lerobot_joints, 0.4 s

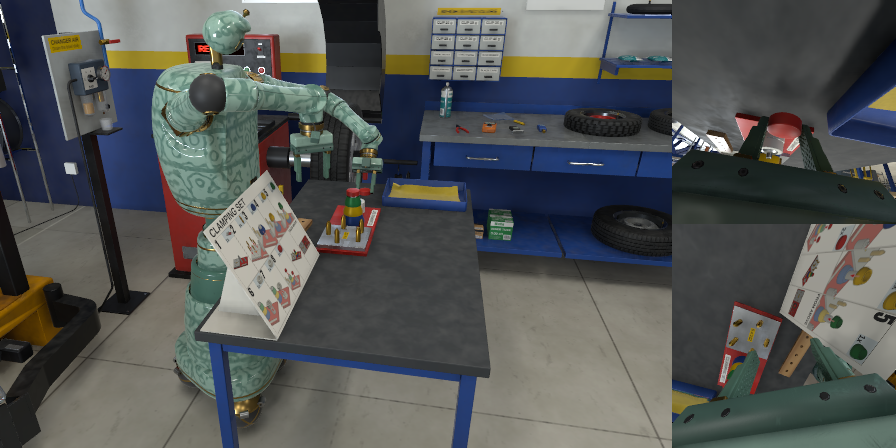R joints 127 49 -120 112 -101 94 -98, 434 -242 256, 0 0 -100, -81 -58 0, 72. L joints 81 47 -102 81 136 -58 122, 510 199 56, 1 -58 -82, 100 1 0, 43. Torso joints 370. Base. Camera 810 -1551 723, -21 89 -41, 97 23 -1
{"right_j1.pos": 127.1, "right_j2.pos": 49.2, "right_j3.pos": -120.0, "right_j4.pos": 112.2, "right_j5.pos": -100.9, "right_j6.pos": 93.8, "right_j7.pos": -97.8, "right_grip.pos": 65, "left_j1.pos": 80.9, "left_j2.pos": 47.1, "left_j3.pos": -102.1, "left_j4.pos": 80.8, "left_j5.pos": 135.8, "left_j6.pos": -57.7, "left_j7.pos": 121.7, "left_grip.pos": 39, "t1.pos": 370.4, "forward.pos": 0.0, "left.pos": 0.0, "turn_left.pos": 0.0}

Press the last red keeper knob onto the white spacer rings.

{"right_j1.pos": 127.1, "right_j2.pos": 49.2, "right_j3.pos": -120.0, "right_j4.pos": 112.2, "right_j5.pos": -100.9, "right_j6.pos": 93.7, "right_j7.pos": -97.8, "right_grip.pos": 65, "left_j1.pos": 86.3, "left_j2.pos": 44.6, "left_j3.pos": -103.9, "left_j4.pos": 87.7, "left_j5.pos": 131.5, "left_j6.pos": -55.5, "left_j7.pos": 132.5, "left_grip.pos": 30, "t1.pos": 370.8, "forward.pos": 0.0, "left.pos": 0.2, "turn_left.pos": 0.0}
